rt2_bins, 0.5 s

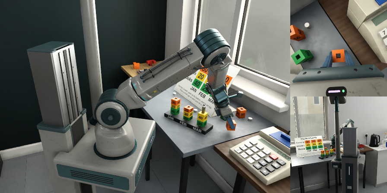R 517 377 809, 46 8 -89, 16 -99 -1, 35. Base. Camera 342 -651 1414, -22 87 -43, 97 25 0

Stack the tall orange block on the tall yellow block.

0 100 128 183 128 129 194 254 128 128 128
